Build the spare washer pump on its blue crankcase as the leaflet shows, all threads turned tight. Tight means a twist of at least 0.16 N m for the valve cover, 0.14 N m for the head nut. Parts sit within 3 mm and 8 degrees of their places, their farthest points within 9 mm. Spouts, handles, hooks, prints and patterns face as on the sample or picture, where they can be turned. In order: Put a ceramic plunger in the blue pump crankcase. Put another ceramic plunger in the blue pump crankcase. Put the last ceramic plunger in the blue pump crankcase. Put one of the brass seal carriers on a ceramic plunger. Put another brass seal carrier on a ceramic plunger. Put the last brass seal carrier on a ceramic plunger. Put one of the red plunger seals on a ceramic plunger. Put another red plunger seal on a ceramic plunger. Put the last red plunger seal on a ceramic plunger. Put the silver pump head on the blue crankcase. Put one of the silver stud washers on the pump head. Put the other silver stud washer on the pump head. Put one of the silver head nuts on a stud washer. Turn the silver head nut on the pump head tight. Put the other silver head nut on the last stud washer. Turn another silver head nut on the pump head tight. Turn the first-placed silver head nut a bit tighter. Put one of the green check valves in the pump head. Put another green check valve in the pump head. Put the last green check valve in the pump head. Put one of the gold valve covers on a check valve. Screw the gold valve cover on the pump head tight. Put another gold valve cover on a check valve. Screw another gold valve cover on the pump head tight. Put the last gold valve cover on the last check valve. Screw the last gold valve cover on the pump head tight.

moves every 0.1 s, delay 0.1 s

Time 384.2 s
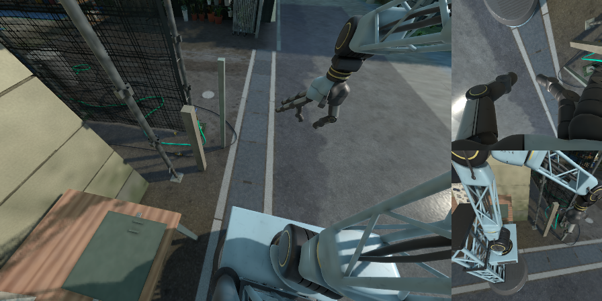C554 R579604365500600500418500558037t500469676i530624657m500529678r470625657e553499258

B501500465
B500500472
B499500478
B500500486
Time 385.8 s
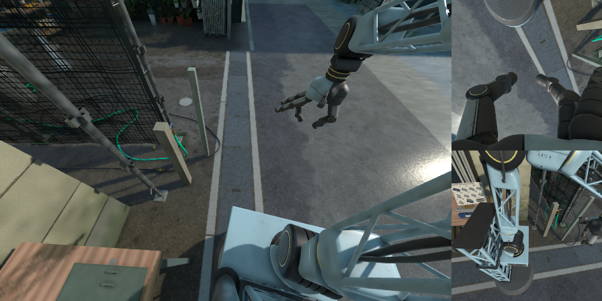C554 R578604365500600500418500558037t500469676i530624657m500529678r470625657e553499259

B567500500
B571500500
B574500500
B576500500
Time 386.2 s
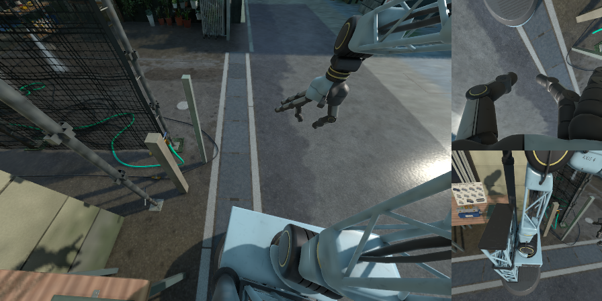C554 R578604365500600500418500558037t500469676i530624657m500529678r470625657e554499262

B577500500
B578500500
B579500501
B579500501
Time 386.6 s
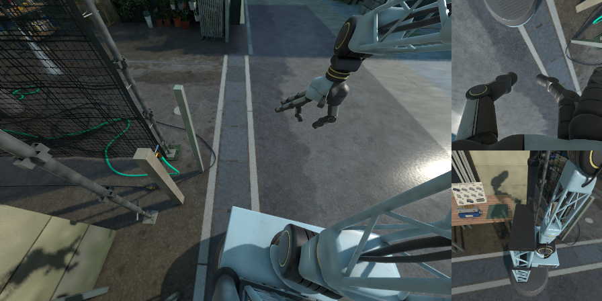C554 R578604365500600500418500558037t500469676i530624657m500529678r470625657e554499262

B578500500
B576500500
B574500500
B571500500
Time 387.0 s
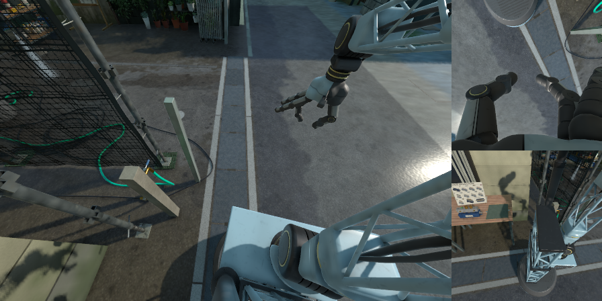C554 R578604365500600500418500558037t500469676i530624657m500529678r470625657e553499258

B568500500
B563500501
B559500501
B553500500
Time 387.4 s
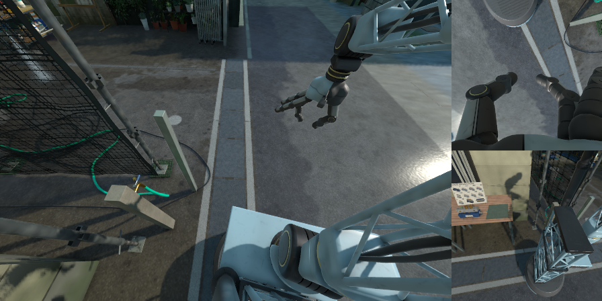C554 R578604365500600500418500558037t500469676i530624657m500529678r470625657e553499261

B548500500
B542500500
B536500500
B529500500
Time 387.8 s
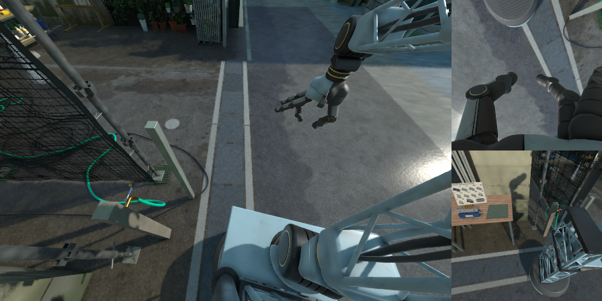C554 R578604365500600500418500558037t500469676i530624657m500529678r470625657e553499260

B522500500
B515500500
B508500500
B503500502
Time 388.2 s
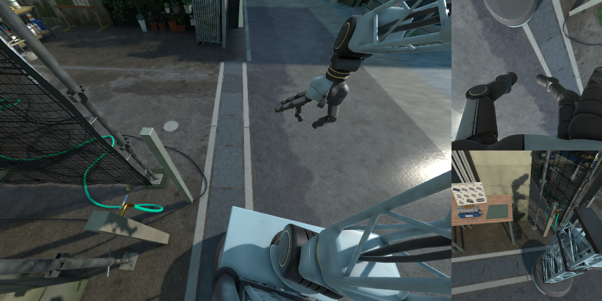C555 R578604365500600500418500558037t500469676i530624657m500529678r470625657e553499258

B502500507
B504500513
B507501521
B510501527
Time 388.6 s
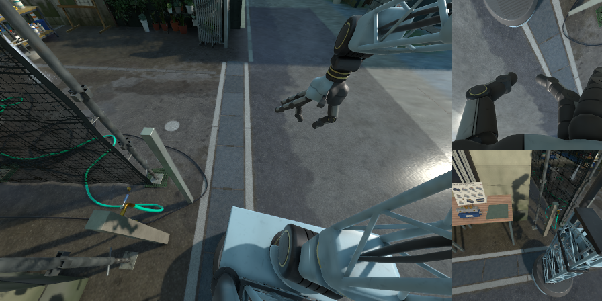C554 R578604365500600500418500558037t500469676i530624657m500529678r470625657e553499259

R499500500 B512501534
B514501539
B517501546
B519501552
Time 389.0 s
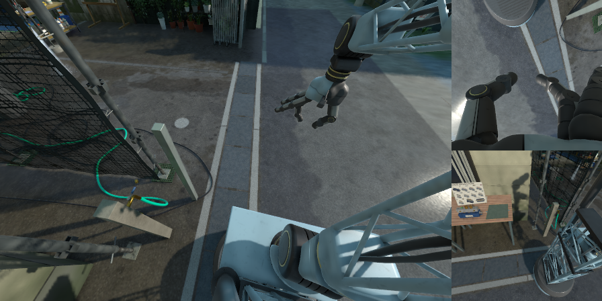C554 R578604365500600500418500558037t500469676i530624657m500529678r470625657e553499259

B521501557
R499500500 B522502562
B524502567
B525502571
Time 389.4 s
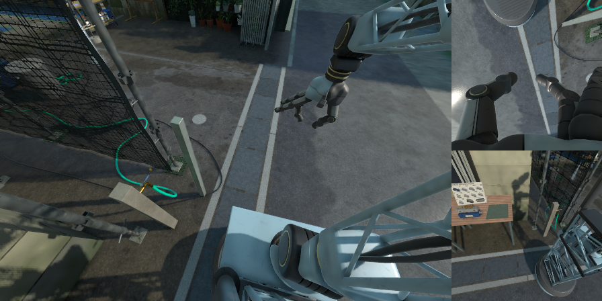C554 R578604365500600500418500558037t500469676i530624657m500529678r470625657e552499260

B527502573
B528502577
B529503580
B529503582
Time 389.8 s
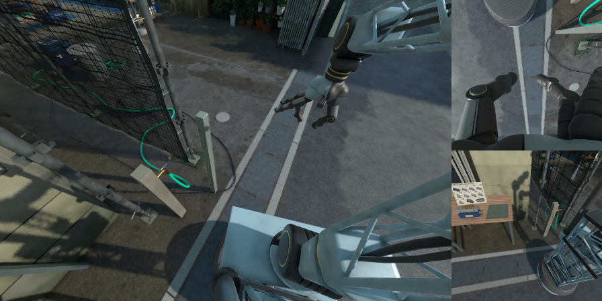C554 R578604365500600500418500558037t500469676i530624657m500529678r470625657e552499260

R499500500 B530503583
B531503583
R500500500500499500500 B531503585
B530503585
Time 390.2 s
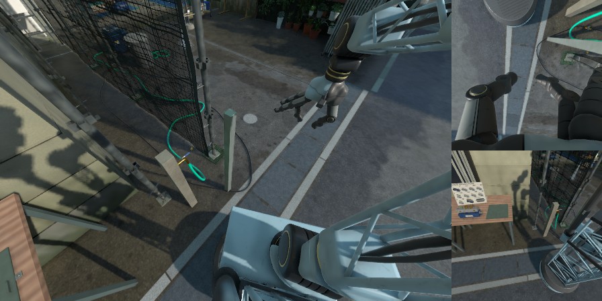C554 R578604365500600500418500558037t500469676i530624657m500529678r470625657e552499260

B530503584
B530503582
B529503580
B528503578
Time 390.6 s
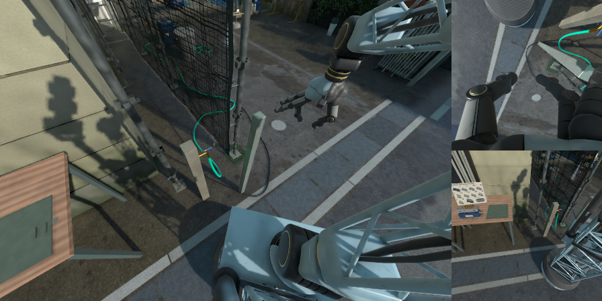C554 R578604365500600500418500557037t500469676i530624657m500529678r470625657e552499260

B527503575
B526502571
B524502567
B523502563
